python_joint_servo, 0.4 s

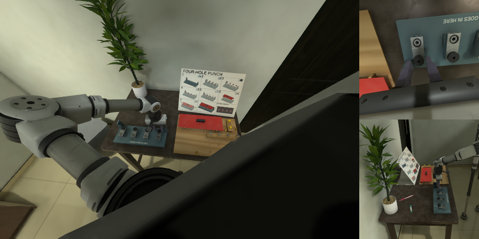R joints -36 106 118 117 87 59 -50, 647 -108 73, 0 0 -100, 45 89 0, 31. Torso joints 670. Camera 235 -35 703, 53 -28 -80, -47 -88 0
arm.servo_j([-0.632, 1.848, 2.055, 2.047, 1.522, 1.021, -0.868])
arm.gripper.move(0.031)
torso.move(0.670)

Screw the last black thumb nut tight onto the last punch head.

arm.servo_j([-0.623, 1.867, 2.072, 2.048, 1.509, 0.996, -1.788])
